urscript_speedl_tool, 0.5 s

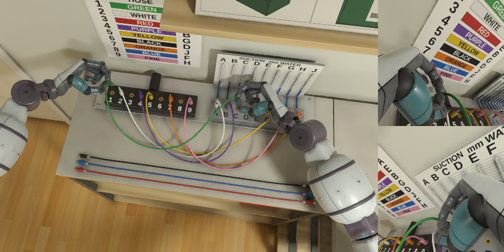R 144 950 445, -91 39 14, 15 0 99, 0, tips 24 49 135, 28 66 136, 8 56 78. L -270 949 504, 90 41 -14, -15 -1 -99, 0, tips 23 -49 134, 30 -65 137, 9 -56 79. Base. Camera 1094, -1 94 35, 100 1 0

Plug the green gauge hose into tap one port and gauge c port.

speedl(in_tool([-0.030, 0.003, 0.020, 0.00, -0.17, 0.00]), a=5) # right
rq_move(255) # right
set_thumb([0.000, 0.000, 0.000]) # right
set_index([0.000, 0.000, 0.000]) # right
set_middle([0.000, 0.000, 0.000]) # right
speedl(in_tool([0.000, 0.000, 0.000, 0.00, 0.00, 0.00]), a=5) # left
rq_move(255) # left
set_thumb([0.001, -0.002, -0.001]) # left
set_index([0.001, 0.002, -0.002]) # left
set_middle([0.000, 0.000, 0.000]) # left
set_base([0.000, 0.000, 0.000])
